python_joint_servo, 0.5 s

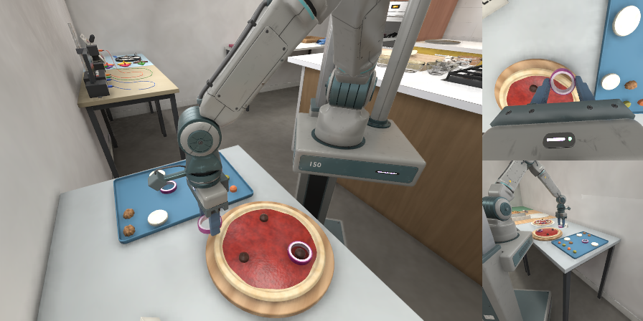R joints 14 42 -32 108 33 40 -18, 445 -309 887, 0 -1 -100, -74 -68 0, 50. Torso joints 544. Base. Camera 771 -159 1285, -81 -19 -56, -22 98 -1
arm.servo_j([0.250, 0.728, -0.559, 1.878, 0.576, 0.695, -0.318])
arm.gripper.move(0.050)
torso.move(0.544)
base.move(0.000, 0.000, 0.000)

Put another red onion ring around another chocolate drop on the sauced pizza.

arm.servo_j([0.080, 0.724, -0.526, 1.946, 0.598, 0.627, -0.164])
